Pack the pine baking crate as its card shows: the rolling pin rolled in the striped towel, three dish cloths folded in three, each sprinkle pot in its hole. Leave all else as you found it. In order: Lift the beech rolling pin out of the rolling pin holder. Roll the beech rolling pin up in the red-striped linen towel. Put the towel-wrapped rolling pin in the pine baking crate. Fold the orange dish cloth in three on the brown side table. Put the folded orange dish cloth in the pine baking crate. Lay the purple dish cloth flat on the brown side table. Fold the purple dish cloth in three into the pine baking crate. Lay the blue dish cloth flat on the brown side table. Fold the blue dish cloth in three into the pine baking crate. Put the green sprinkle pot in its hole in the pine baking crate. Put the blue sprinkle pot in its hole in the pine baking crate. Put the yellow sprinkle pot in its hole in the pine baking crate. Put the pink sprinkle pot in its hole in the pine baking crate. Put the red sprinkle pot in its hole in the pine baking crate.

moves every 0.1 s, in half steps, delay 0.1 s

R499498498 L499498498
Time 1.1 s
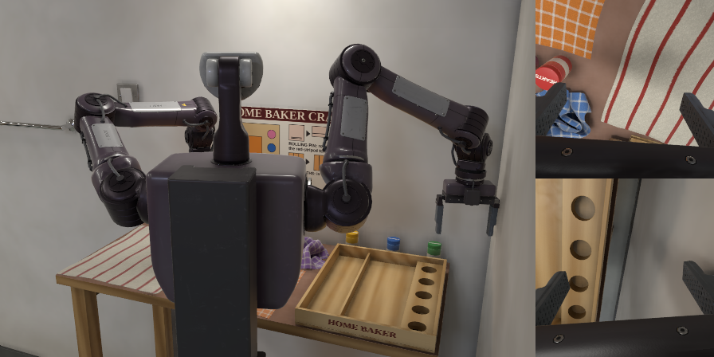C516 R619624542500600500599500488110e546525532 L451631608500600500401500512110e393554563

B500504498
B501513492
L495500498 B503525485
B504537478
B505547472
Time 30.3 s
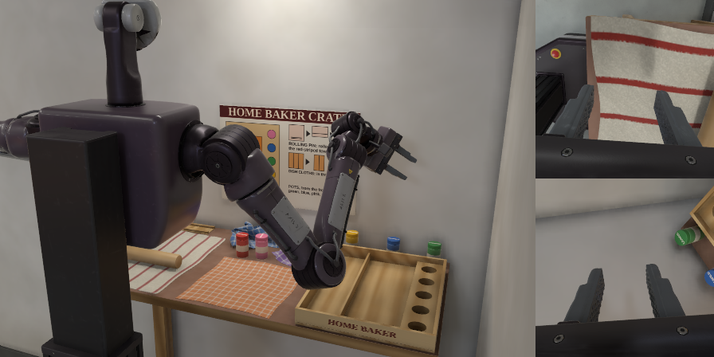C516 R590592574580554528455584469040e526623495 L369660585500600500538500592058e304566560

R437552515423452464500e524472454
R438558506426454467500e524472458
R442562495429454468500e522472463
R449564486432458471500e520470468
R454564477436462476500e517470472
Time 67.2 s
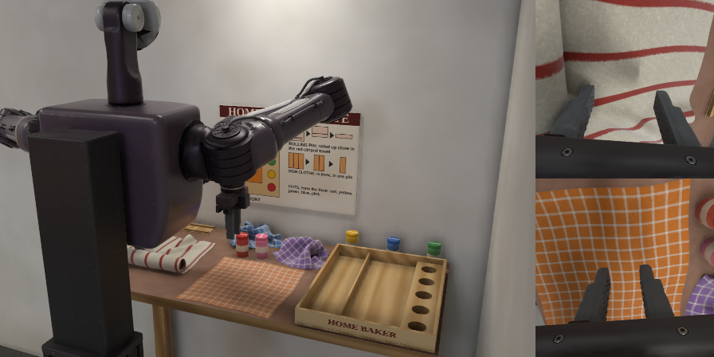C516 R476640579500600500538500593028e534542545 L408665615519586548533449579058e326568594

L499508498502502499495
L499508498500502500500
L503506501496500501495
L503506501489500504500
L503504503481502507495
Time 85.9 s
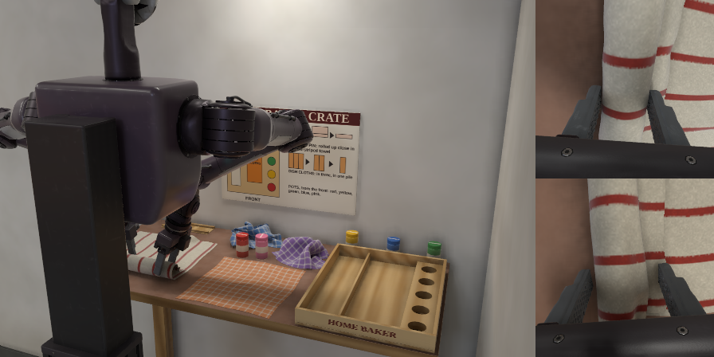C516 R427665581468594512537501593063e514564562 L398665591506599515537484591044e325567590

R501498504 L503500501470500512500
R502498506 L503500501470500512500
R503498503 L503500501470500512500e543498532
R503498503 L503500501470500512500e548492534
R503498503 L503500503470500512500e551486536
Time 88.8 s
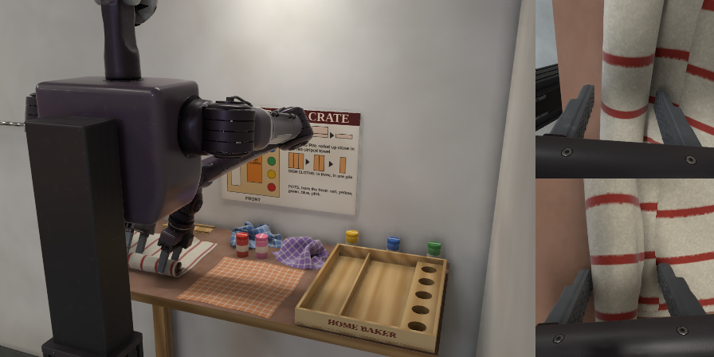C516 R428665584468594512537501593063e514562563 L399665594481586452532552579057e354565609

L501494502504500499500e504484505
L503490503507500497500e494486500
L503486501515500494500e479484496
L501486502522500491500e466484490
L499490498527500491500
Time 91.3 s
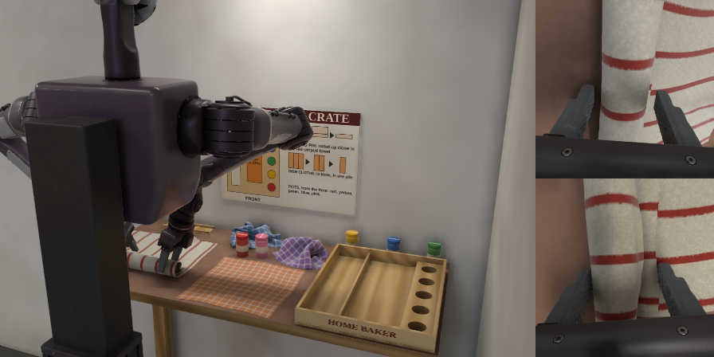C516 R428665584468594512537501593063e514562563 L399665594518586548533449580058e318566584

hold
R501498497502500499500 L501500497501500497495
R500500496502502499500
L503498497
L503498497
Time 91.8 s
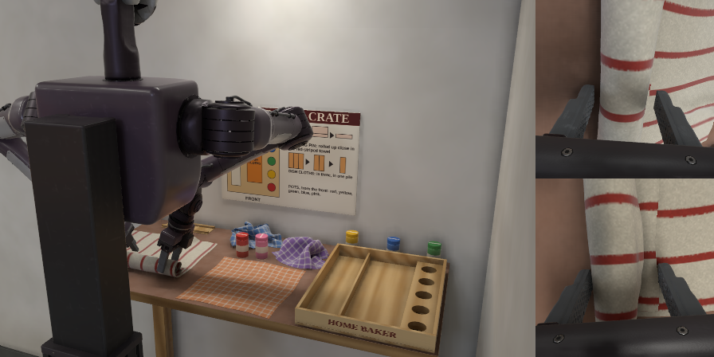C516 R428665584468594513537500593063e514563563 L399665594519586548532448579058e318566584

hold
L500500496500500500495
R502498499 L503500497496500501500
L504498499493500503495
R503498501 L506498498486500503500
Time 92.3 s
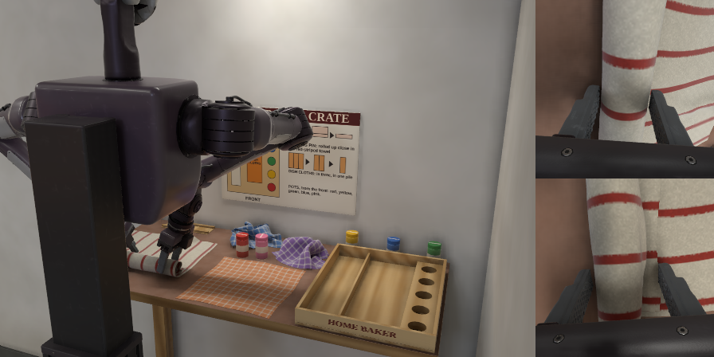C516 R428665584468594513538500593063e514563563 L400665594519586547532449580048e318566584

R503498501 L504498499483500505495
R503498501 L498498501481500507500
R503500503 L499498503478500509500
R503500503 L499498503474500510500
R503498503 L500498504471500514500
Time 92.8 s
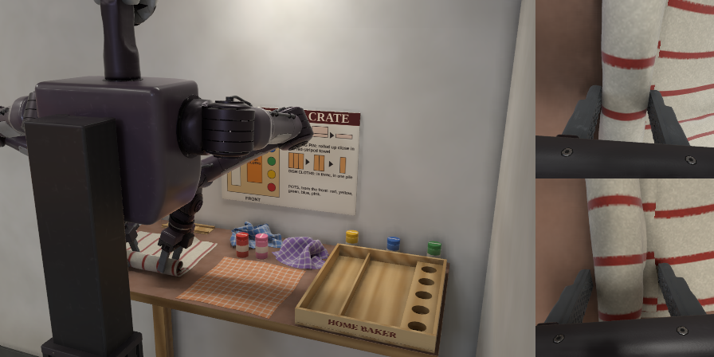C516 R429665585468594513538500593063e514562563 L400665595514594532535465587044e321565587

R503498503 L501498504471500514500
R503498503 L501496504470500512500
R503498503 L503496501470500512500
R501498504 L503498501470500512500
R501498504 L503498503472500511500
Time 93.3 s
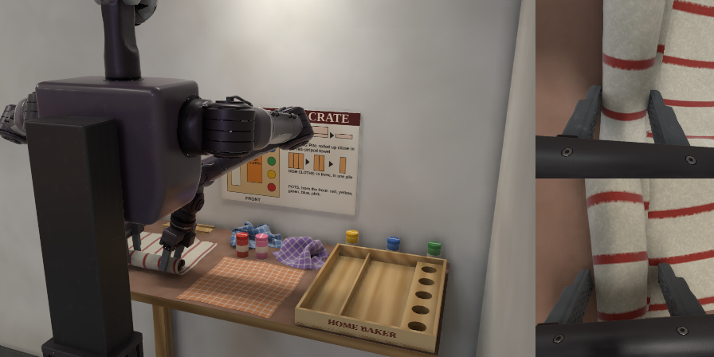C516 R429665587468594513538500593063e514562563 L400665596502600503537496593044e331566596

R503498503 L504496505472500511500
R503500503 L503498503470500512500
R503500503 L503498503470500510500e551496529
R503498503 L503498503471500509500e556486531
R503498503 L503498503472500511500e562488531
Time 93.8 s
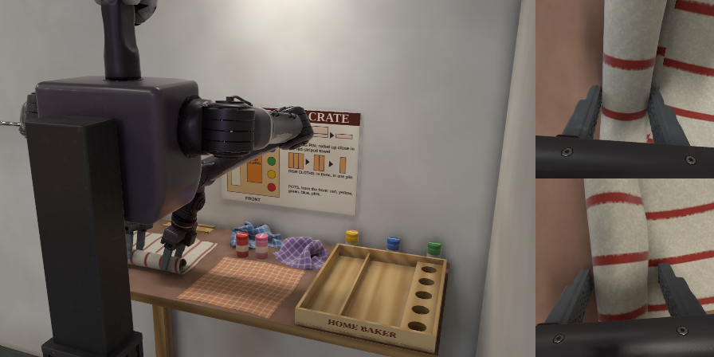C516 R430665588468594513538500593063e514562563 L401665598491596474536527589044e343566604

R503498503 L503498503472502511500e565492528
R503498501 L503498501478502509500e556494521
R503498501 L502498499487500505500
L500498500494500502500e523496508
hold
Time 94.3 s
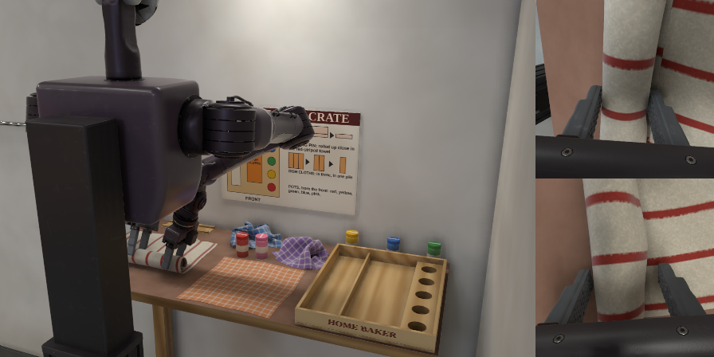C516 R431665590468594513538500593063e514562563 L401665599482587454532550580044e357564609

L501498497500500500500
hold
hold
L501500497500500500514
hold
hold
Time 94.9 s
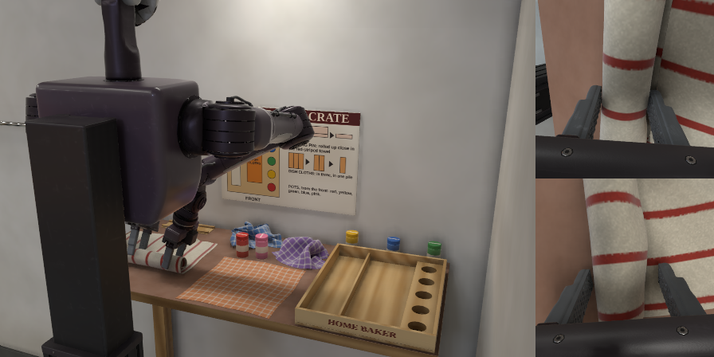C516 R430665590468594513538500593063e515562563 L401665599482586453532551580044e358563610

hold
hold
hold
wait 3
L501494497
L500490500502500499500e503488503
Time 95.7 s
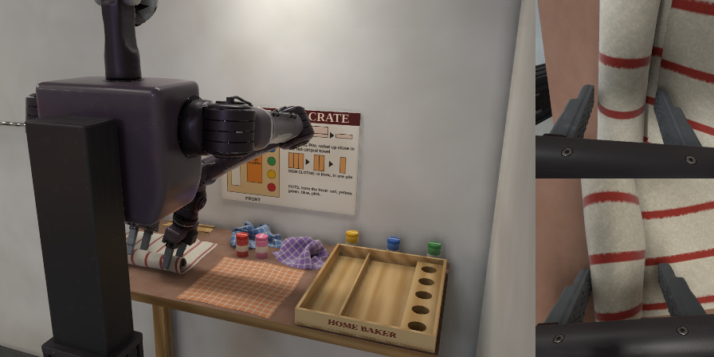C516 R430665590468594513538500593063e514562563 L401665599482586453532551580058e358563610

L501488502509500496500e492482501
L503486503517500493500
L503488501523500493500
L499490498527500491500
L500492496528500489500
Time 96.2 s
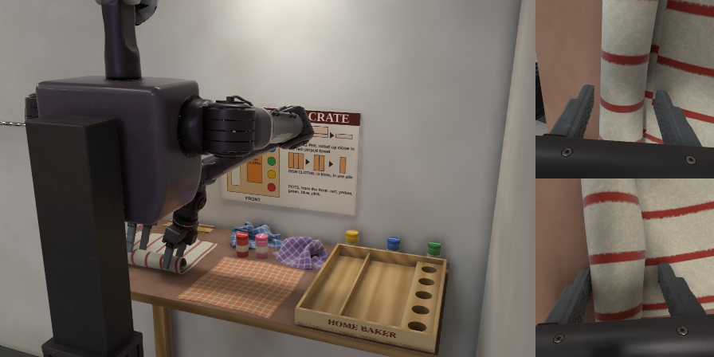C516 R430665590468594513538500593063e514562563 L402662600486593465535537586058e352559609

L500492496530500488500
L500494494530500490500
L500494494530500490500
L500496494530500488500
L500498494530500488500
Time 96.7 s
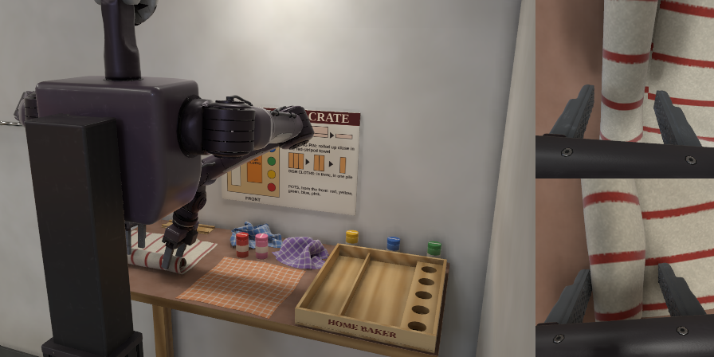C516 R430665590468594513538500593063e514562563 L401660600497600493537507592058e339557603

L500500494530500488500
L499502492530500488500
L499502492530500490500
L501502493530500490500e471506477
L502504495530500488500
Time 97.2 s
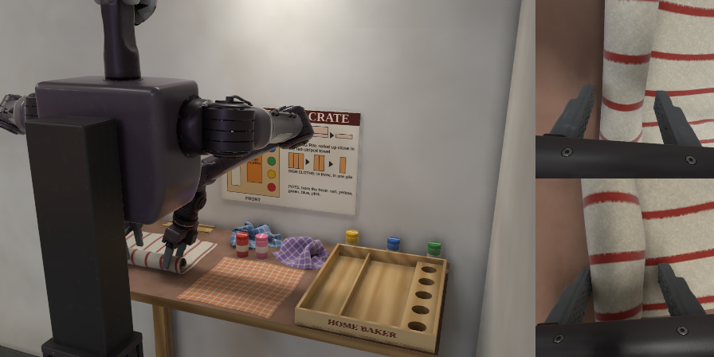C516 R430665590468594513538500593063e515562563 L401661598509597522537477590058e329559596

L502506495530500488500
L502508499528500489500e459514458
L501510504524500490500e470518463
L502510506517500493500e485516480
L503510507511500496500e498514494
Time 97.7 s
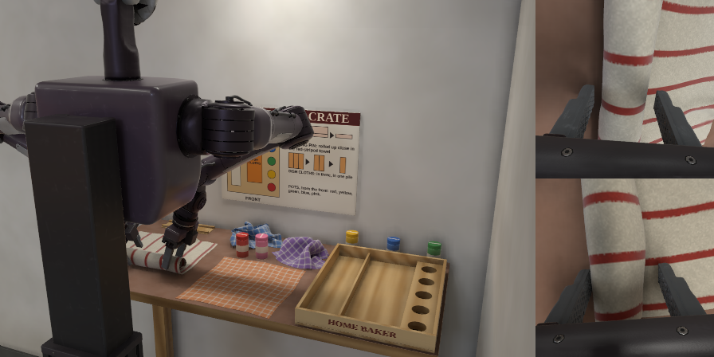C516 R430665590468594513538500593063e515562563 L401664598517588544532452582058e320562587

hold
L502502499
hold
hold
R499500496 L499498498503500501495
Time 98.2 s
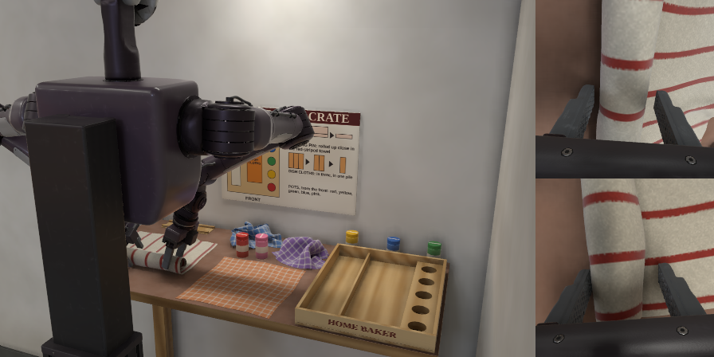C516 R430665590468594513538500593063e515562563 L401665599519586547532449580058e320564586

R500500494
L501498497e496502495
Le497506493
hold
R499500498500498500500 L501500497500502500495
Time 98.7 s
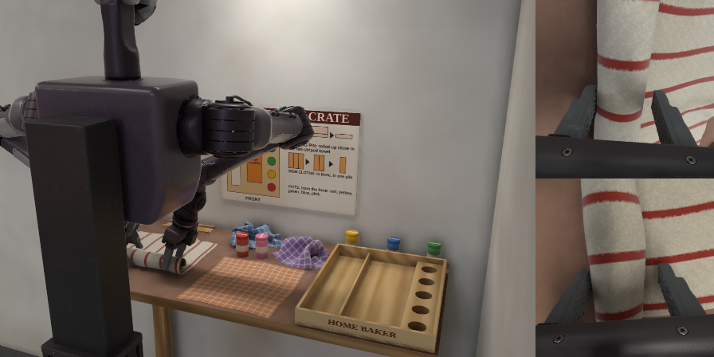C516 R430665589468594513538500593063e515562563 L401665600518586548532449580053e319565585

L504500499496502501500
R502498499 L504498499492500501495
R504498500 L504498500484500504500
R503498503 L503498501480500508495
R503498503 L501498502476500510500
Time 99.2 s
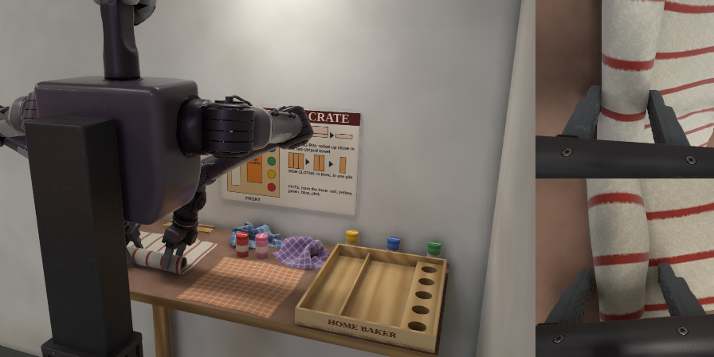C516 R430665590468594513537500593063e514562563 L402665600517590540534457583044e320564586

R503498503 L501498504474500510500
R504498505 L501498504470500512500
R504498505 L501498504471498514500
R503498503 L501498504471498514500
R501498504 L503498503470500512500
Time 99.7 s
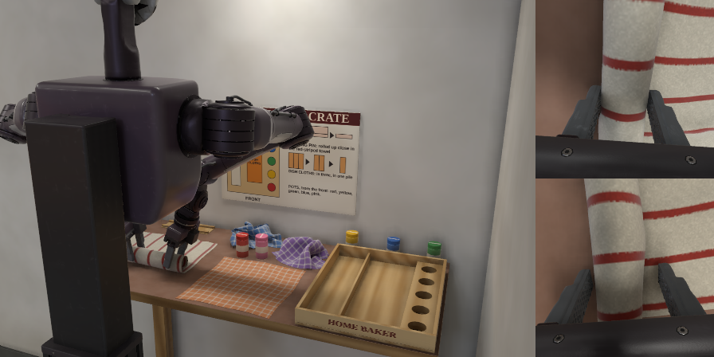C516 R431665592468594513537500593063e515562563 L402665601506599514537485592044e329565595

R501498504 L503498503470500512500
R503498503 L503498503470500512500
R503498503 L503498503470500512500
R503500503 L503498503470500512500e548496528
R503500503 L503498503470500512500e552492529
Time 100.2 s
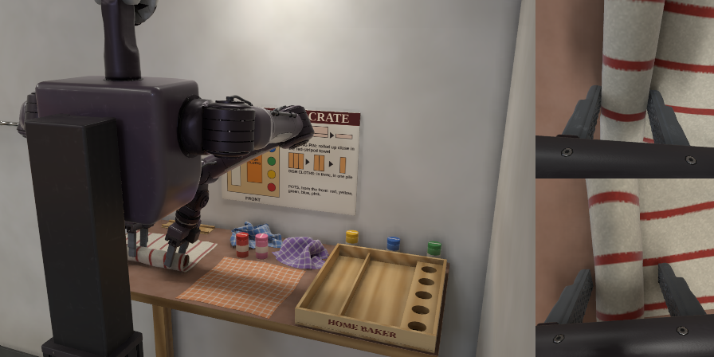C516 R432665593468594513537500593063e515562563 L403665603494599484537517591044e340566602

R503498503 L501498504470500512500e559486530
R503498503 L503498503470500512500e565488528
R504498505 L503498503472500511500e571492526
R501498504 L503498501473500509500e566494519
R500498500 L503498501481500506500
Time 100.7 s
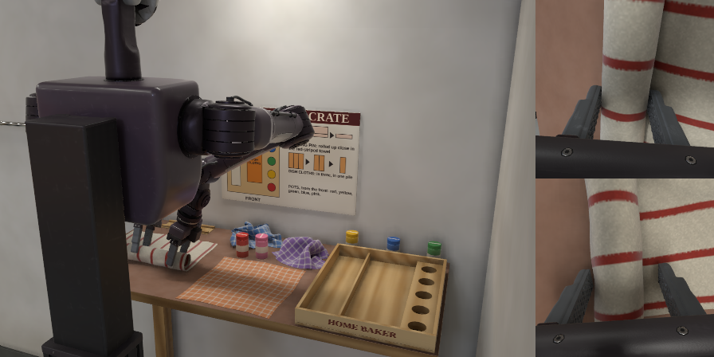C516 R433665595468594513537500593063e515561563 L403665605483589457533546582044e357563610

R501498497 L502498499491500504500e533496506
R501498497
hold
hold
hold
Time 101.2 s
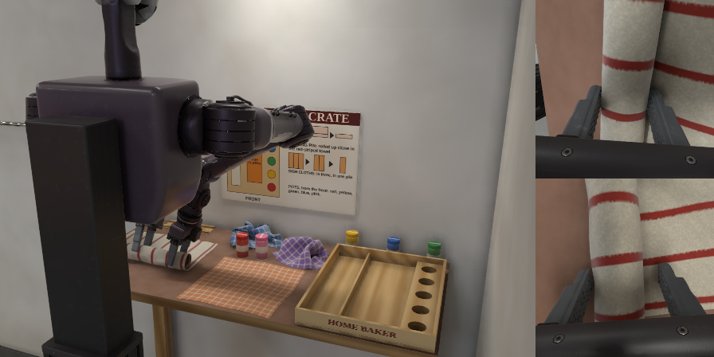C516 R432665595468594513537500593063e514561563 L403665605481585451532553579044e364562611

L501498497500500500516
hold
hold
hold
hold
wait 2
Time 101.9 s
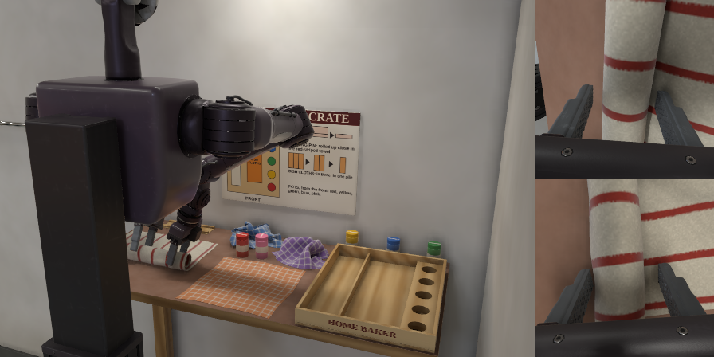C516 R432665595468594513537500593063e514561563 L403665605481585451532553579060e364562611

hold
hold
hold
L499496498
L501492502502500499500
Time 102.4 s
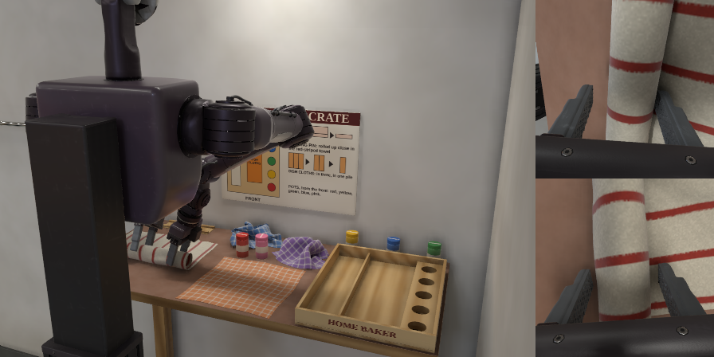C516 R433665595468594513537500593063e514561563 L403665605481585451532553579060e364562611

L503488503506502498500e498484501
L503486503513502495500e482478499
L503486501521500494500
L499488498527500491500
L499490496528500489500
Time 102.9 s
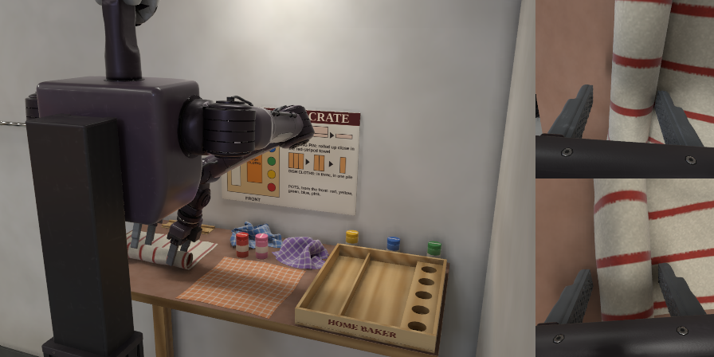C516 R433665595468594513537500593063e514561563 L404662606484591462535541584060e359558611

L500492496530500488500
L502494495530500488500
L501496493530500488500
L500496494532500487500
L500496494532500489500
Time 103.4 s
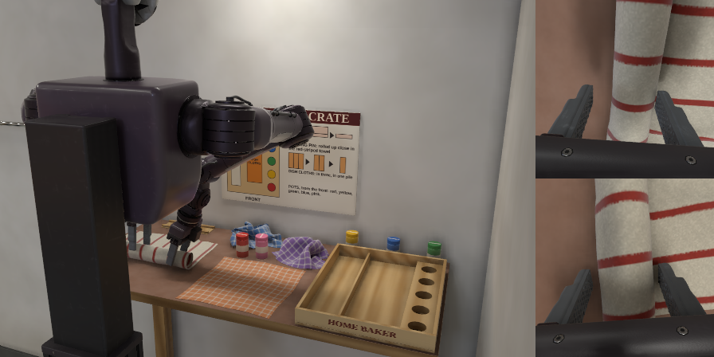C516 R433665595468594513537500593063e514561563 L404660605496599490538511592060e344555606

L499498492530500490500
L499500492530500488500
L500502494530500488500e468504479
L500504494530500488500
L500504494530500488500
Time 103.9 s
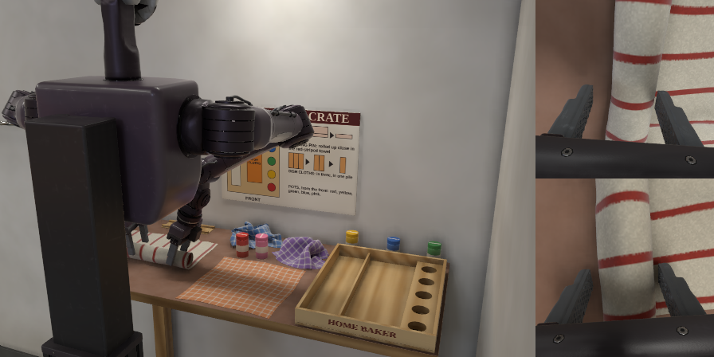C516 R432665595468594513537500593063e514561563 L403661604508598519537479591060e333556600

L501504493532500487500
L503504497530500488500
L503508501524500490500e469520465
L502512506519500493500e477522470
L502512506513500495500e487516484
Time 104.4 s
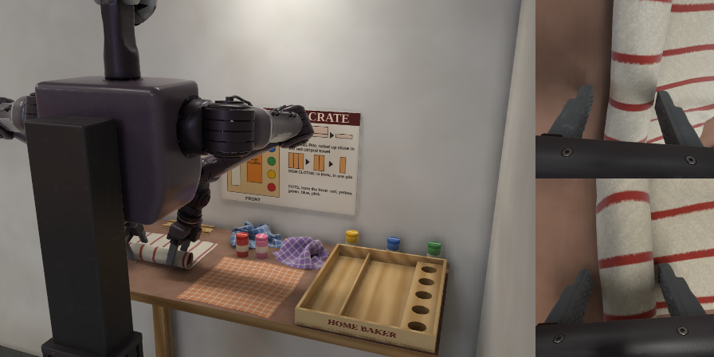C516 R432665595468594513537500593063e514561563 L403663604517589543533454582060e324560591

L502508506509500496500e495510493
Le499506496
hold
hold
R501500497500502500500 L500502496500500500495
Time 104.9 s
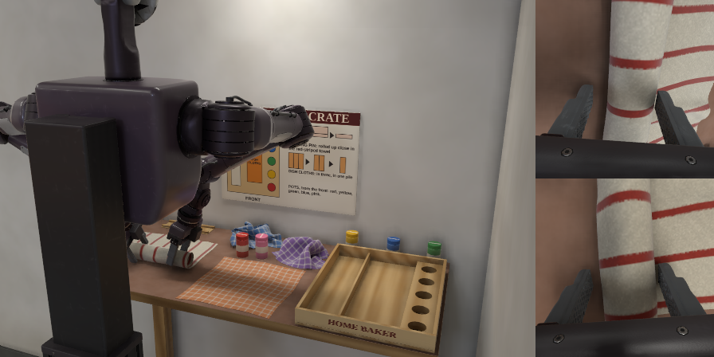C516 R433665595468594513537500593063e515561563 L404664605519586548532449580060e322563589

R500500496
L500502494
hold
hold
L500504494498502501495
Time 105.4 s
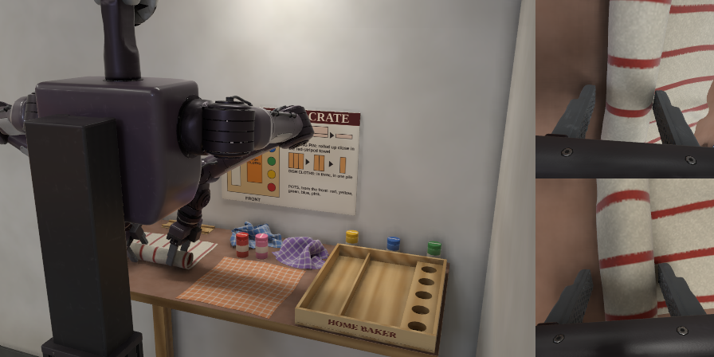C516 R433665595468594513538500593063e514562563 L404664605519585549532448579055e322563589

R502498499 L502504495494502502500
L501506493487502505495
R503498503 L500508496478502509500
R504498505 L499510496470500512495
R504498505 L499508496467500513500
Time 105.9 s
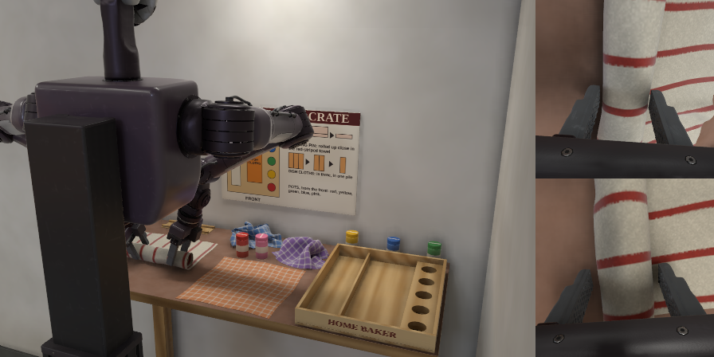C516 R433665596468594513538500593063e515562563 L405663607517590540534456583044e323563590

R501498504 L496510495465500514495
R501498504 L496510495463500515500
R501498504 L496510495463500515495
R504498505 L496512495464500517500
R503498503 L496512495465500516500
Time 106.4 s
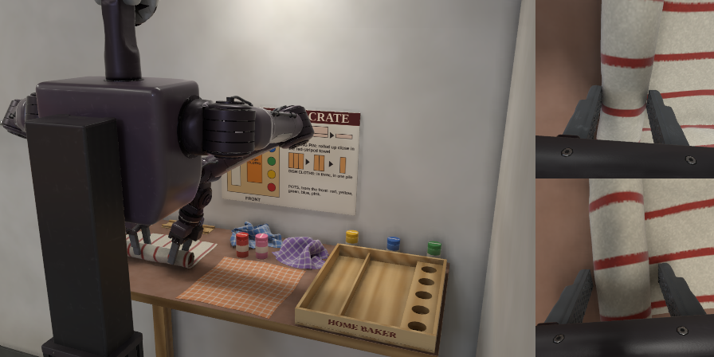C516 R433665597468594513538500593063e514561563 L405663608506599512537486592043e333562598

R503500503 L496512495465500514500
R501500504 L495512493465500514500
R501498504 L495512493465500514500
R502498506e496494501 L495512493465500514500e563506529
R502498506e496494501 L495512493465500516500e570498530
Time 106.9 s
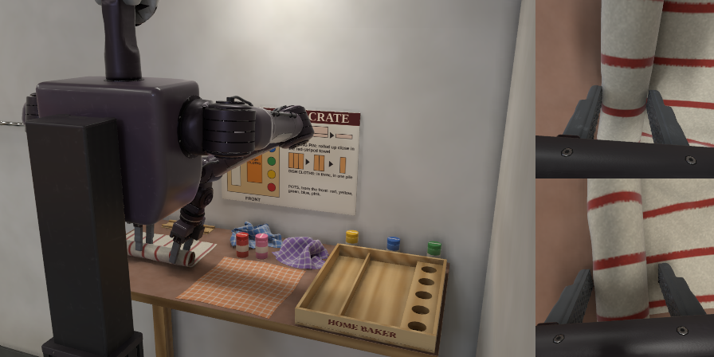C516 R434665599468594513538500593063e514561563 L406663610494598482537519591043e345563605

R502498506e498498501 L495512493465500516500e575498526
R503500503 L495512493467500513500e578502523
R503498503 L496512495468500513500e583504518
R503498501 L495512493476502510500e575504515
R503498501 L496510491486502508500e552506507
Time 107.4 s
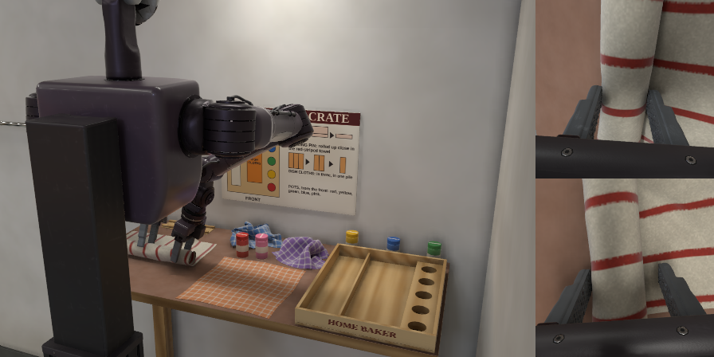C516 R435665601468594513538500593063e514561563 L406663611483587455533548581043e364561611

L496510489493500505500e526508500
hold
L494510490
hold
hold
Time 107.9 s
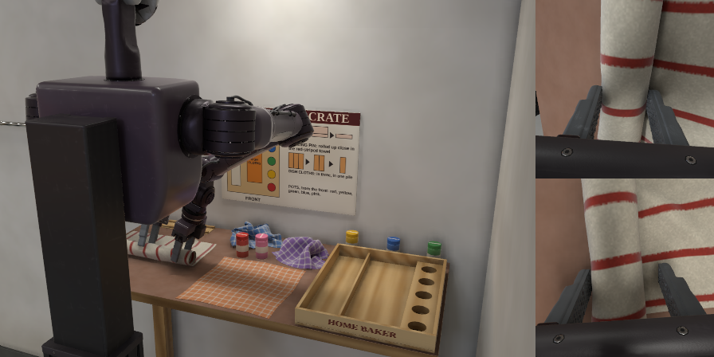C516 R435665601468594513538500593063e514561563 L406663611481585451532552579043e369560612

hold
R498500501
hold
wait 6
L499498498500500500500
hold
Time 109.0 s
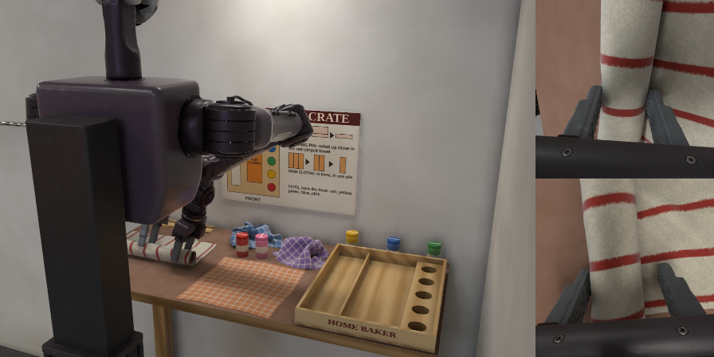C516 R435665601468594513538500593063e514561563 L406663611481585451532552579043e370560612

hold
L499500496500500500505
hold
L501498497
hold
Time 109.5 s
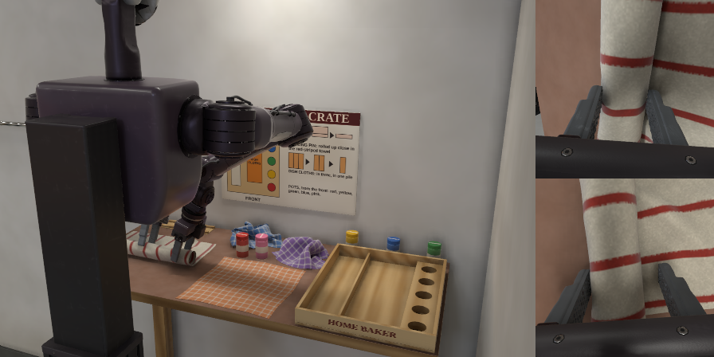C516 R435665601468594513538500593063e514561563 L406663612481585451533552579042e369560612

hold
hold
L500500496500500500518
hold
hold
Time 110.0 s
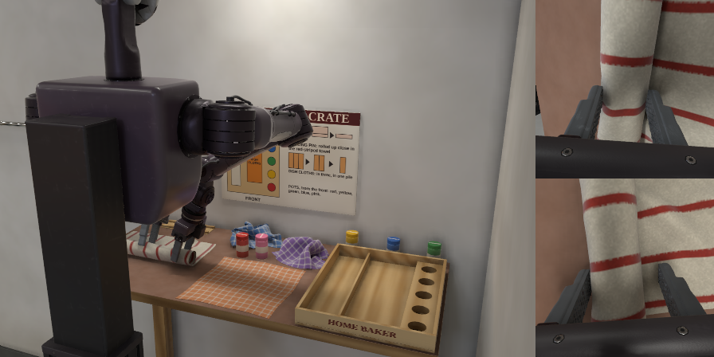C516 R435665601468594513538500593063e514561563 L407663612481585451533552579041e369560612

hold
hold
hold
hold
hold
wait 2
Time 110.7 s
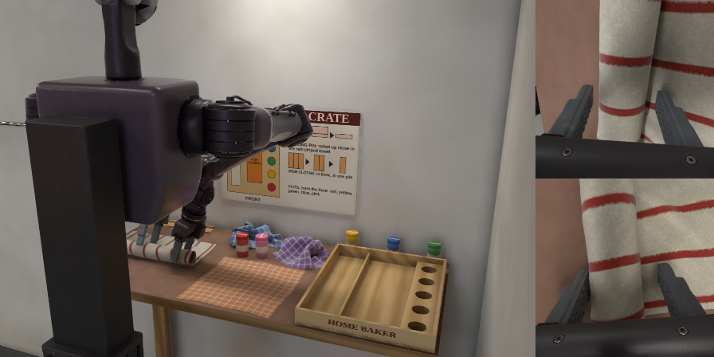C516 R435665601468594513538500593063e514561563 L407663612481585451533553579060e370560612

hold
L498500494503500501500
L495500493506500500500e496488501
L499494496514500497500e484478502
L503488501520500492500
L500490500526500490500
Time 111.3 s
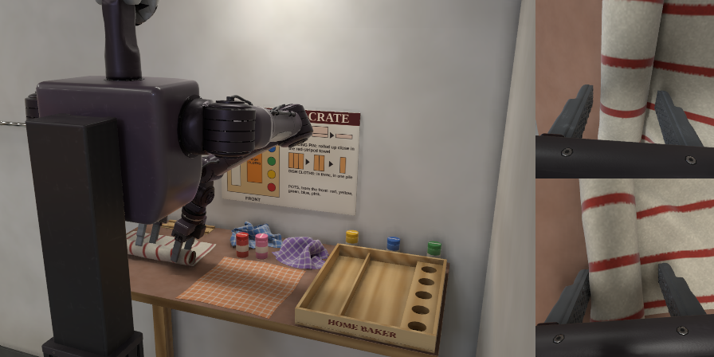C516 R435665601468594513538500593063e514561563 L406663611483589457534546582060e367558612

L499492498530500488500
L501492493530500488500
L501492493530500490500
L500494494532500489500
L500496494532500487500
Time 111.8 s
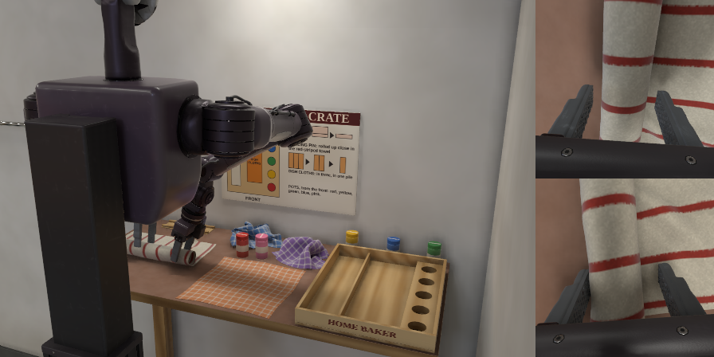C516 R435665601468594513538500593063e514561563 L406661611493599484537517591060e351554609

L500498494530500488500
L500500494530500488500
L500500494530500488500
L499502492530500488500
L499504492530500488500
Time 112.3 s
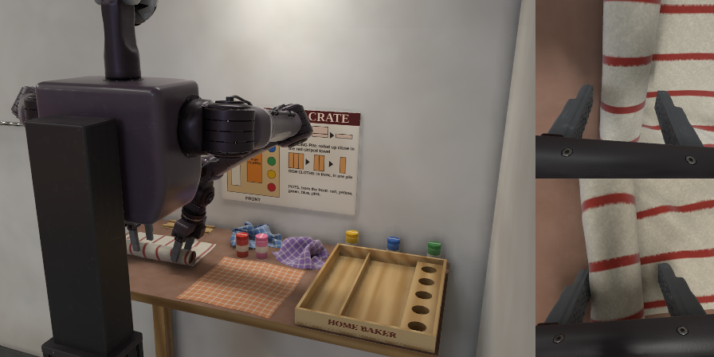C516 R435665601468594513538500593063e514561563 L406661610506599514537485592060e338554603

L501504493532500489500
L503504497532500487500
L502506499528500489500
L501512504520500492500e476520477
L502516506513500495500e487522484
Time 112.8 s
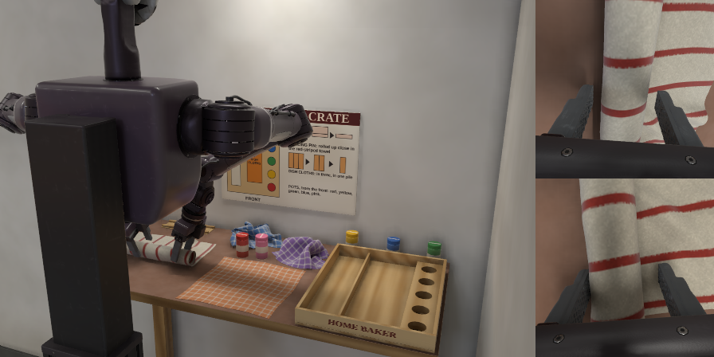C516 R435665601468594513538500593063e514561563 L406663609516590540534457584060e329558596

L502514506507500497500e494516491
L503508503506500498500e497508497
Le499504498
L501500497
hold
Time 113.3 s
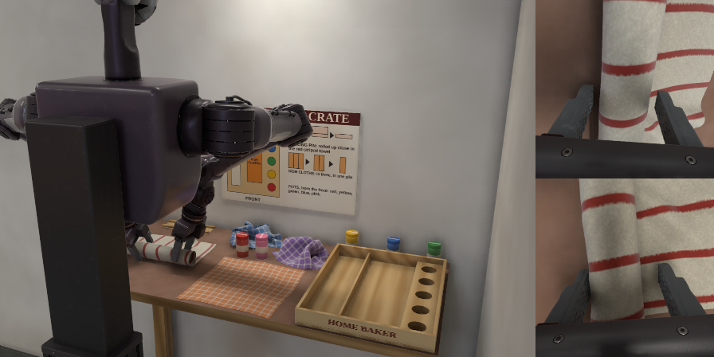C516 R435665601468594513538500593063e514561563 L406665611518588545533452581060e327562594

hold
R500498496 L502500499501500502495
R501498493 Le500508500
R501498493499500503500
L500500500502500499500
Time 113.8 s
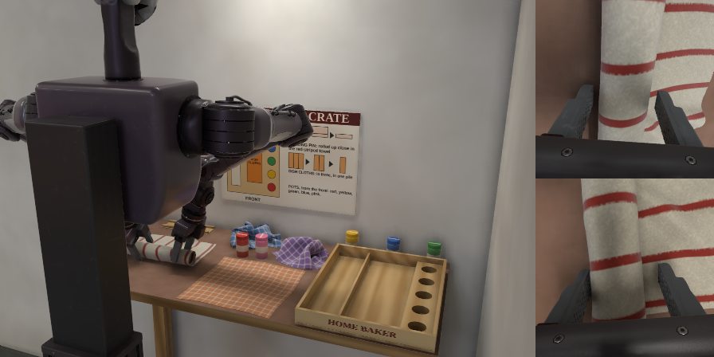C516 R435665601468594513538500593063e514561563 L406665611517588545533452581056e327562593

L502498499502500499495
R499498498 L501498497500500500500
L501498497496502501495
R502498499 L502498499489502504500
R503498501 L504498500480500508495
